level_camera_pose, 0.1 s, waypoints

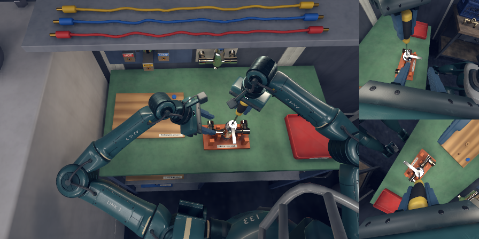R 216 690 349, 1 100 0, -80 1 61, 29. L 107 688 287, 73 68 2, 2 0 -100, 46. Base. Camera 994, 0 91 40, 100 -1 0
R554672337501600500420501561029 L527672322573568502502500400046 B500500500

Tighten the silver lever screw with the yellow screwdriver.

R554673337500600499457501590000
